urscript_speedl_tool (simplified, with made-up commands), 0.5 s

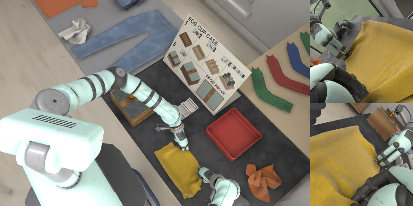R 205 1217 217, -2 100 3, -55 -4 84, 0, tips 14 36 102, 18 47 104, 3 46 103. L 117 1217 357, 3 100 -3, -58 4 81, 0, tips 14 -36 101, 18 -47 104, 4 -50 104. Base. Camera 1228, 0 90 43, 100 0 0

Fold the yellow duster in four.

right: speedl(in_tool([-0.001, -0.001, -0.015, 0.00, 0.00, -0.01]), a=5)
right: rq_move(255)
right: set_thumb([0.002, 0.002, 0.000])
right: set_index([-0.001, -0.003, 0.001])
right: set_middle([0.000, -0.002, 0.001])
left: speedl(in_tool([0.004, -0.002, -0.013, 0.00, 0.01, -0.01]), a=5)
left: rq_move(255)
left: set_thumb([-0.001, -0.002, 0.000])
left: set_index([-0.002, 0.002, -0.001])
left: set_middle([0.000, 0.002, 0.000])
set_base([0.000, 0.000, 0.000])
